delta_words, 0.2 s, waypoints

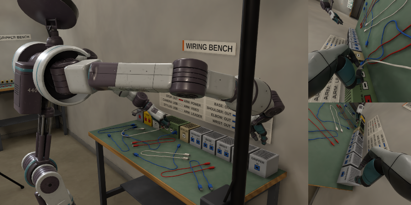R 487 533 1235, 36 92 14, -36 0 93, 14, tips 21 34 153, 23 83 155, 8 54 93. L 68 663 1776, 50 81 31, -62 9 78, 2, tips 24 -42 133, 27 -73 135, 9 -56 78. Base. Camera 739, 0 27 96, 100 2 0

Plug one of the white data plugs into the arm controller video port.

R right 0 open 1t500500500i500500500m500500500 L right 5 down 14 near 1 tipnear 2 ccw 1 tipleft 1 close 2t501495498i501506497m500500500 B500500500
